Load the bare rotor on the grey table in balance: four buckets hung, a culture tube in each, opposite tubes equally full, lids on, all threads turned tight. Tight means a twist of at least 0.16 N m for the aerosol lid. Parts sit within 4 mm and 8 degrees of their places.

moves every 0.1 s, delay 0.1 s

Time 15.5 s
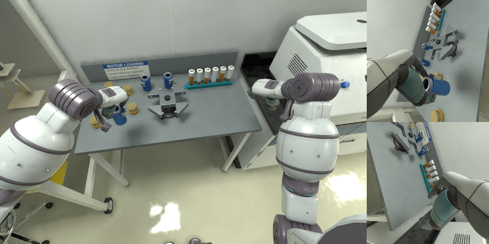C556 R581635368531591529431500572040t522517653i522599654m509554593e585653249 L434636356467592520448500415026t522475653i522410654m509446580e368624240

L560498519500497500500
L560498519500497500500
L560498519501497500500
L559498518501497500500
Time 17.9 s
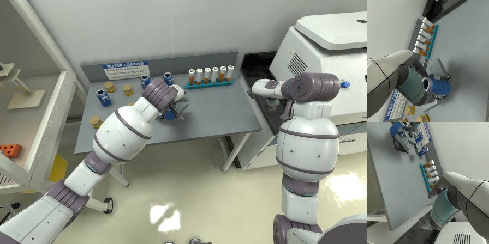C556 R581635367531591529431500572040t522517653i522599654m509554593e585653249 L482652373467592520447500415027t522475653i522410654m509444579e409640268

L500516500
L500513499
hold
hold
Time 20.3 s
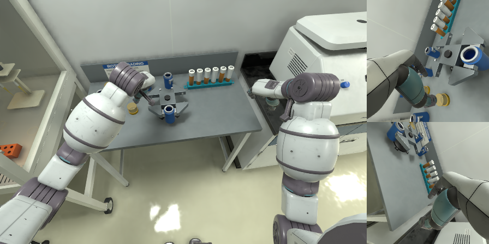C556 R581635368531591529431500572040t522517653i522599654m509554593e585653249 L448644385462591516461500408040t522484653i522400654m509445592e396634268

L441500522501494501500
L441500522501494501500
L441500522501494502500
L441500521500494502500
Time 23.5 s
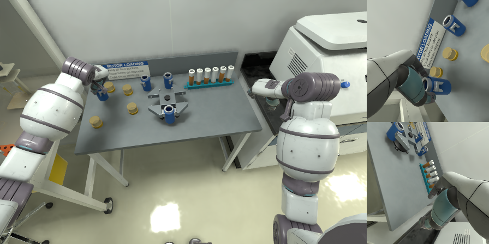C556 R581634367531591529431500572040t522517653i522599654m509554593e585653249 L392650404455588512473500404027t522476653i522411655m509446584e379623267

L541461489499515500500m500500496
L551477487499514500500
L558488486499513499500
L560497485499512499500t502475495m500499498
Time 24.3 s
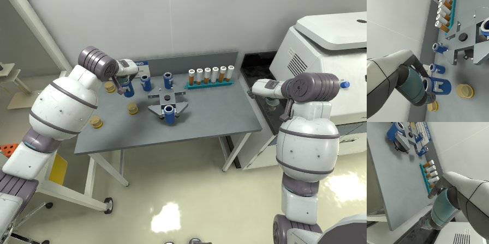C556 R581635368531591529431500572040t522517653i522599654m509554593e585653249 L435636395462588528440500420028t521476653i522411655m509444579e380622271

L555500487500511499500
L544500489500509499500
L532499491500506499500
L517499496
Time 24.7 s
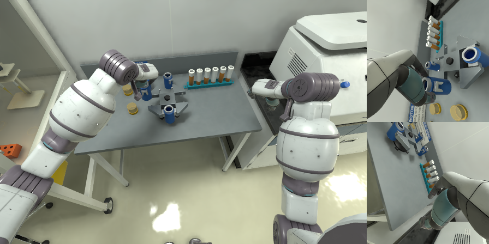C556 R581635368531591529431500572040t522517653i522599654m509554593e585653249 L456636390467588533429500429028t521476653i522411655m509444579e387625274

L506499499499501500500
L500499500
hold
hold
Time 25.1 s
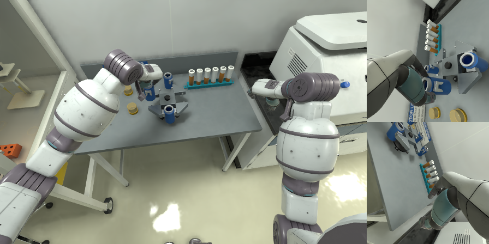C556 R581635368531591529431500572040t522517653i522599654m509554593e585653249 L459636390467589533428499431028t521476653i522411655m509444579e389625276

hold
L500505499501498498500
L500513499501497498500t503476495i503523494
L500521499500498499500
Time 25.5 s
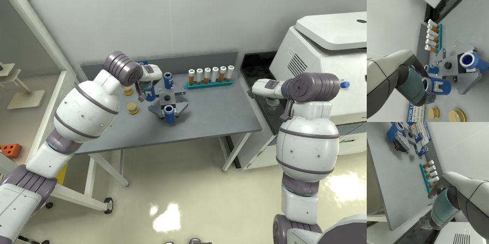C556 R581635368531591529431500572040t522517653i522599654m509554593e585653249 L459638390468589533429501429028t521476653i522411655m509444579e389626275

L500524500
L500527500
L500527500
L500523500
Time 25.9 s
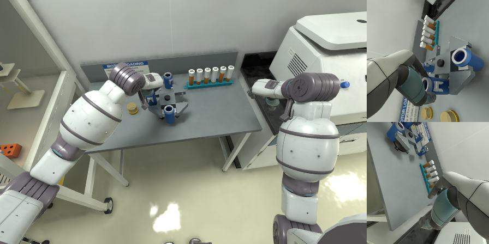C556 R581635368531591529431500572040t522517653i522599654m509554593e585653249 L459649389468589532430501428028t522476653i522411655m509444579e390629271

L500519500
L501517499
L500516499
L500508500
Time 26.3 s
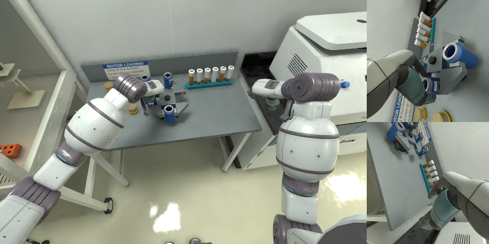C556 R581635368531591529431500572040t522517653i522599654m509554593e585653249 L459657389468589532430501428028t522476653i522411655m509444579e391632267

L500502500
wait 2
L500501500t501488498i502511498
L500501500500499500500t501500500i500501500
Lt500501500i500499500
L500501500500500500500
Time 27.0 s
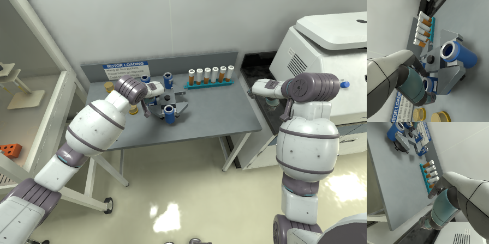C556 R581635368531591529431500572040t522517653i522599654m509554593e585653249 L459659390468589532431501428029t522477653i522410655m509444579e392632267

Lt500501500i500499500
L500500500
L500497500t500504500i499495500m500500501
L500492500i499494500m500501506
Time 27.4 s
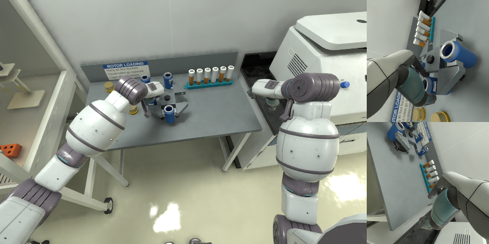C556 R581635368531591529431500572040t522517653i522599654m509554593e585653249 L459659390468589532431501428032t522479653i522408655m509444579e392632267

L500479500500503500500t500502500m500502509
L501468504500507500500t500499500i500499500m500502509
L506467521501513500500t499502500i500497500m500500507
L512477538500517501500m500499505
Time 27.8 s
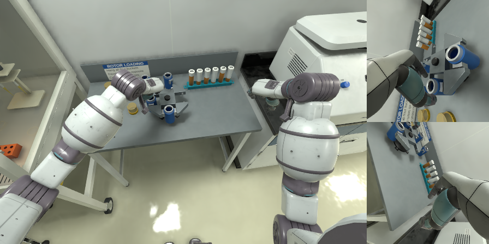C556 R581635368531591529431500572040t522517653i522599654m509554593e585653249 L459651390470589534427501431036t522482653i521403655m509447587e390629270

L517488550500519501500t500502500
L519496555500518501500t500501500
L519500556501517500500
L519500556501518500500m500500501
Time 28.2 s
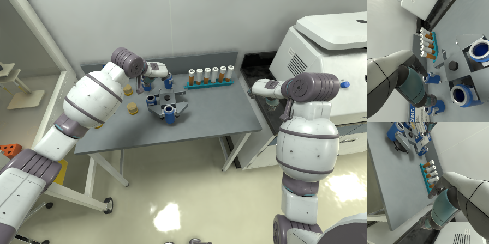C556 R581635368531591529431500572040t522517653i522599654m509554593e585653249 L466645410478588541412500452040t521483653i521401655m509446592e393619287

L518505555501519500500
L517511553501519500500
L513521539501517501500
L508524524502514501500
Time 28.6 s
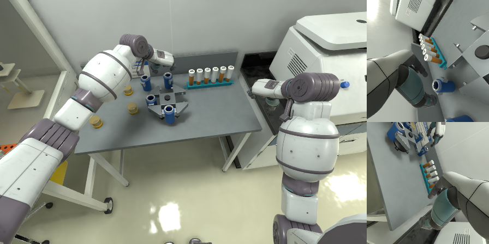C556 R581635368531590529431500572040t522517653i522599654m509554593e585653249 L474647433490588546403500477040t521484653i521401655m509446593e406608306

L503518510501508500500
hold
L499499500501501500500
hold
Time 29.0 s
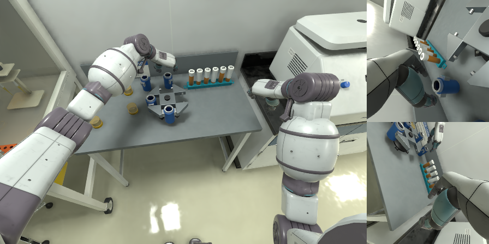C556 R581635368531591529431500572040t522517653i522599654m509554593e585653249 L476654440496588548400500491040t521484653i521401655m509446593e414606311

L500501500
hold
hold
L499500500
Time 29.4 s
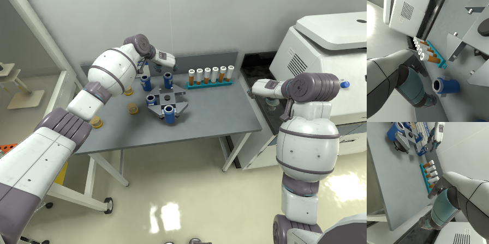C556 R581635368531591529431500572040t522517653i522599654m509554593e585653249 L476654440496587549400500491040t521484653i521401655m509446593e413606311

L499500501
hold
hold
hold
L501513500
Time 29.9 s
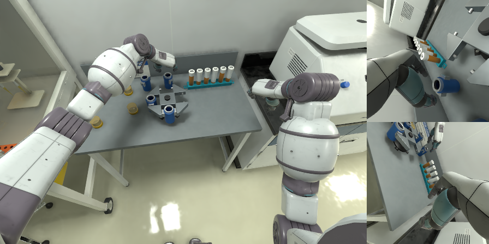C556 R581635368531591529431500572040t522517653i522599654m509554593e585653249 L476654440496587549400500491040t521484653i521401655m509446593e414606311

L501525499t500498500i500502500
L501529499t500495500i500505500
L500522501500499500500
L500512500t500496500i501505500
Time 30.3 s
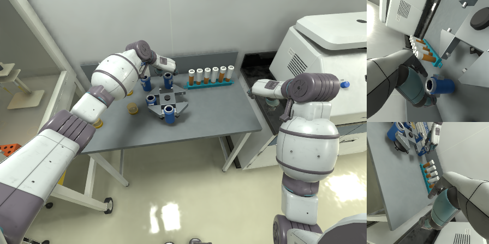C556 R581635367531591529431500572040t522517653i522599654m509554593e585653249 L476662440496587548400500491037t521482653i521403655m509446593e416608310

L500505499t500496500i501505500
Lt500496500i501505500
Lt500496500i500501500
Li500504499
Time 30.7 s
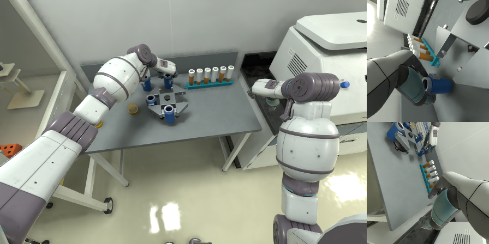C556 R581635368531591529431500572040t522517653i522599654m509554593e585653249 L476665440495587548400500490030t521477653i522408655m509446593e417609310

Lt501489498i501513498m500500497
Lt502480496i503521496m500501496
Lt502477495i503524495m500501496
L500498500t502476495i504525495m500500496
L500486500500495500500m500500496
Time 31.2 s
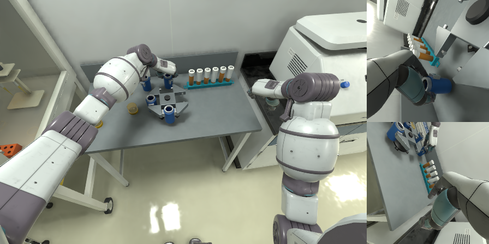C556 R581635368531591529431500572040t522517653i522599654m509554593e585653249 L476665440495587548400500490026t521475653i522410655m509446589e417609310

L501471499500488500500i504524494m500500496
L503457496500480500500m500500496e495509491
L504451492500473500500e501515489
L504455484501468500500m500500496e502517487
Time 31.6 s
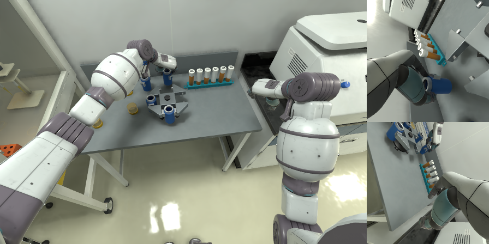C556 R581634368531591529431500572040t522517653i522599654m509554593e585653249 L476655439487588546403500474027t522475653i523410655m509446584e415610308

L503459477501465500500
L502469467501465500500
L502479458501465500500m500499498
L501488457501469500500
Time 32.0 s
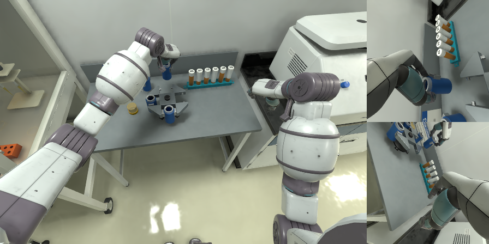C556 R581635368531591529431500572040t522517653i522599654m509554593e585653249 L476638430467588535426500432027t522476653i523410655m509446580e416617303

L501493463500476500500
L501498475500484501500
hold
L501501497499498501500
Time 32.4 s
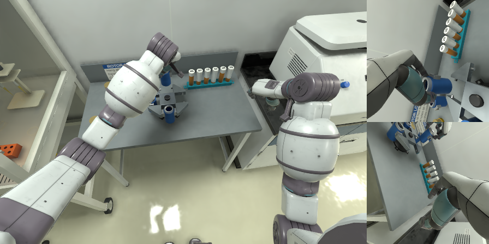C556 R581635368531591529431500572040t522517653i522599654m509554593e585653249 L476635414458588523455501411027t522476653i523410655m509445579e421625296

hold
hold
hold
hold
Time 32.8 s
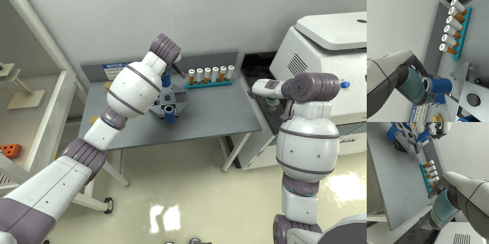C556 R581635367531591529431500572040t522517653i522599654m509554593e585653249 L476635413457588521457500410027t522476653i523411655m509445579e422626296

L501500499
hold
hold
hold
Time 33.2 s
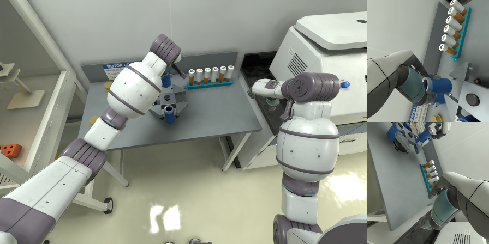C556 R581635367531591529431500572040t522517653i522599654m509554593e585653249 L476636413456588521457500410027t522476653i523411655m509445579e422626296

L500505500499502501500
L499513501499503501500
L499521501
L500525500
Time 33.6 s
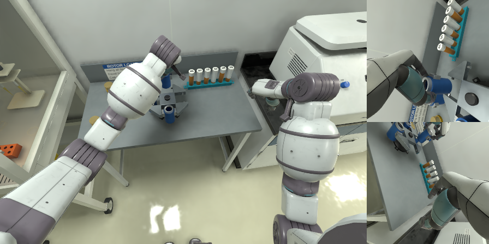C556 R581635368531591529431500572040t522517653i522599654m509554593e585653249 L476638413456587521455499411027t522476653i523410655m509445579e422626296

L500527499
L500527499
L500524500
L500520500
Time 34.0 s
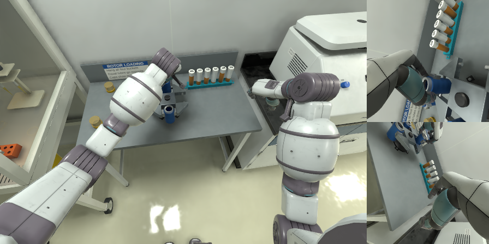C556 R581635367531591529431500572040t522517653i522599654m509554593e585653249 L476650413456587521454499411027t522476653i523410655m509445579e422629292

L501517500
L500516500
L500509500
hold
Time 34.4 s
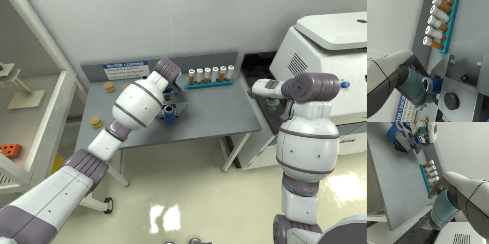C556 R581635367531591529431500572040t522517653i522599654m509554593e585653249 L476658413456587521454499411027t522476653i523411655m509445579e423631289

hold
hold
L500501500t501487498i501512498
Lt501500500i500501500
Lt500501500i500499500
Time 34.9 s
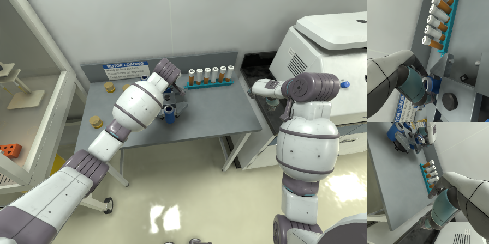C556 R581635368531591529431500572040t522517653i522599654m509554593e585653249 L476659414456587522454499411028t522476653i522410655m509445579e423632289

hold
Lt500501500i500499500
hold
L500497500t500504500i500495500m500500501
L500492500500501500500t500505500i499495500m500501507
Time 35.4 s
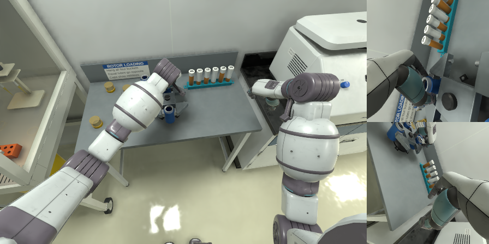C556 R581635368531591529431500572040t522517653i522599654m509554593e585653249 L476659413456587521454499411031t522478654i522408655m509445579e423632289

L499480500500505500500t500503500m500502509
L494472503500511500500t500500499i499499500m500501509
L479474512500519500500t500502500i500497500m500499507
L464483520499527500500
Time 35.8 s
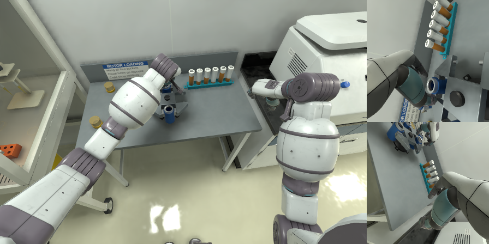C556 R581635368530591529431500572040t522517653i522599654m509554593e585653249 L475652414458587525447499415036t522482653i521403655m509447588e419629291

L452492527499530500500
L449498531499529499500m499500501
L451505530499528498500
L456508527500528498500m500500501
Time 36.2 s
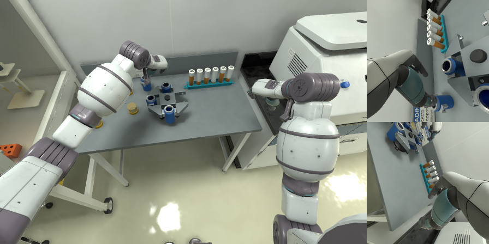C556 R581635368531591529431500572040t522517653i522599654m509554593e585653249 L459647425470587539418498443040t522484654i522401655m509446592e400617294

L464513521500525499500
L474517515500521499500
L487515508500514499500
hold
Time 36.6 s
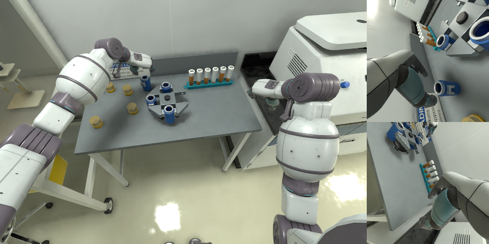C556 R581635368531591529431500572040t522517653i522599654m509554593e585653249 L445652434488587547403500476041t522484654i522400655m509446593e394608299

hold
L500499500500500500500
hold
L499501500
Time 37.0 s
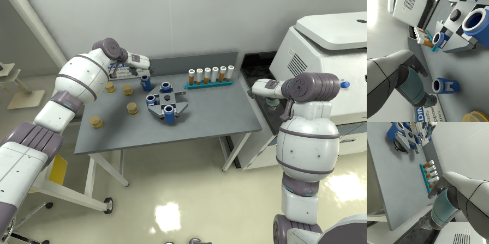C556 R581635368531591529431500572040t522517653i522599654m509554593e585653249 L444654435491587548402500481041t522484654i522400655m509446593e395608300

hold
hold
hold
L499500500
hold
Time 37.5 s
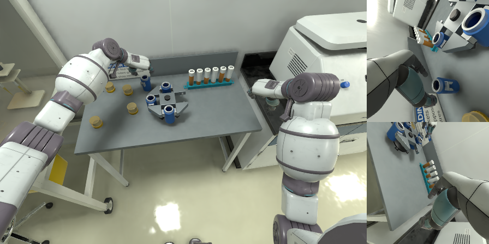C556 R581635368531591529431500572040t522517653i522599654m509554593e585653249 L443654435491587548402501481041t522484654i522400655m509446593e395608300

hold
L500500501
hold
L500504500500500501500
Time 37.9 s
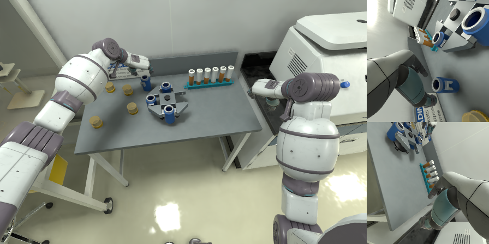C556 R581635368531591529431500572040t522517653i522599654m509554593e585653249 L443654435491587548402501481041t522484654i522400655m509446593e395608300

L501515499
L501525499500501500500t500497500i500502500
L501526500500501500500t500495500i500505500
L500519501
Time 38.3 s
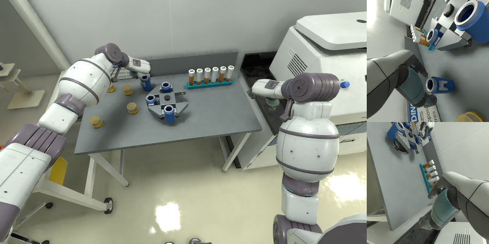C556 R581635367531591529431500572040t522517653i522599654m509554593e585653249 L443662434491588548402500482039t522483654i522402655m509446593e397609300

L501510500t500496500i500505500
Lt499496500i500506500
Lt500496500i501506500
Lt500496500i500502500
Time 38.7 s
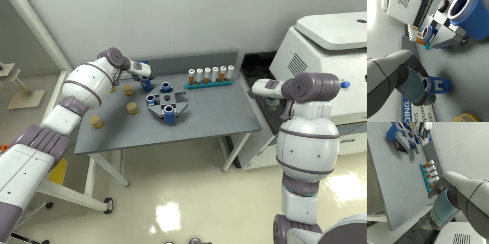C556 R581635368531591529431500572040t522517653i522599654m509554593e585653249 L444665435491587548402500482030t521478654i522408655m509446593e398611299

Lt501495499i501507499
Lt501486498i502516497m500500497
Lt501478495i503524494m500501496
Lt502477495i504525494m500501496
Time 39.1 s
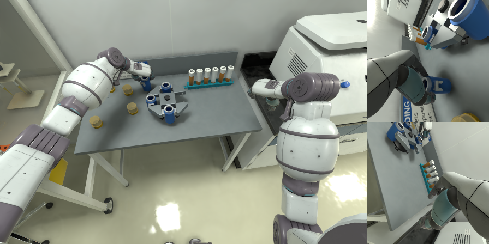C556 R581635368531591529431500572040t522517653i522599654m509554593e585653249 L443665434491587548402500482028t521476653i522410655m509446591e398611299

Lt502475494i503525494m500500496
Lm500500496
L500499500m500500496
Lt502476495m500500496
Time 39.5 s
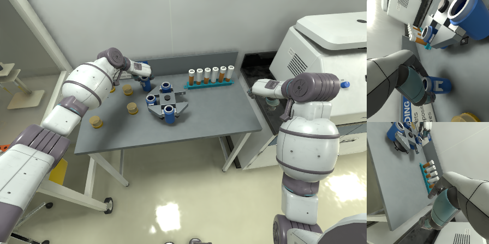C556 R581635368531591529431500572040t522517653i522599654m509554593e585653249 L443665434491587548402500482027t521476653i522411655m509446586e398611299

hold
Lm500500496
hold
L500498500
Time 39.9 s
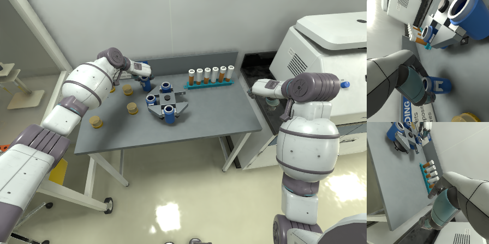C556 R581635367531591529431500572040t522517653i522599654m509554593e585653249 L443665435491587548402500482027t521476653i522411655m509446581e398611299

L500486500500498500500m500498498
L501469500500496500500
L503451498500494500500
L505442496500491500500
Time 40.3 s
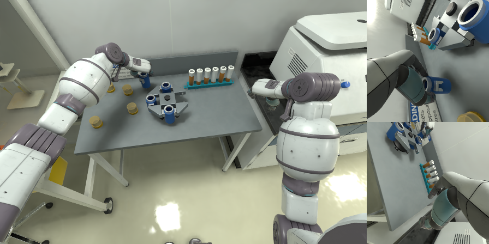C556 R581634367531591529431500572040t522517653i522599654m509554593e585653248 L443657435489587547403500478028t521476653i522411655m509444579e397609299

L513443490500489500500
L524448483500488500500
L537462475500488500500
L545475470500488500500
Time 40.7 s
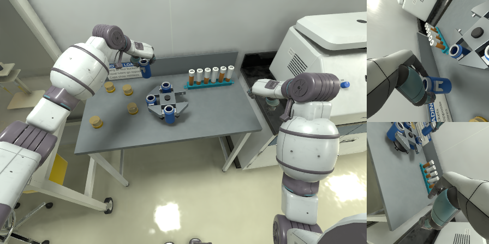C556 R581635368531591529431500572040t522517653i522599654m509554593e585653249 L453633428480587544408499460028t521476653i522411655m509444579e392606299

L550489466500489499500
L551496465500490499500
L552499464500490500500
L551499464500490500500
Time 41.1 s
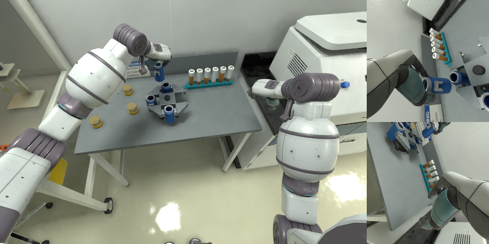C556 R581635367531591529431500572040t522517653i522599654m509554593e585653249 L474630413473587541416499446028t521476653i522411655m509444579e399614296

L552501464500490500500
L551504465500490500500
L544510470500491500500
L533516477500492500500
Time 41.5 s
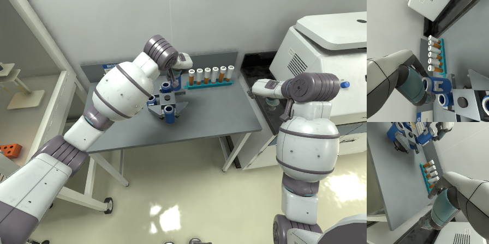C556 R581635368531591529431500572040t522517653i522599654m509554593e585653249 L492631401469587537423500436028t521476653i522411655m509444579e408620296

L518514487500494501500
L507506495
L500500500500500500500
hold
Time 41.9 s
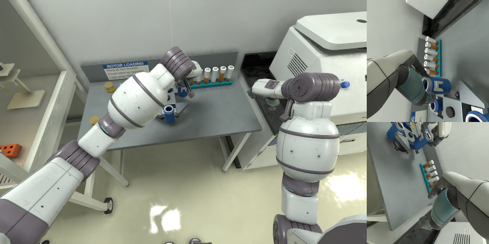C556 R581634368531591529431500572040t522517653i522599654m509554593e585653249 L499636396465587535428499430028t521476653i522411655m509444579e416625294

hold
L501504500499499500500
L502510501498497500500
L502518501
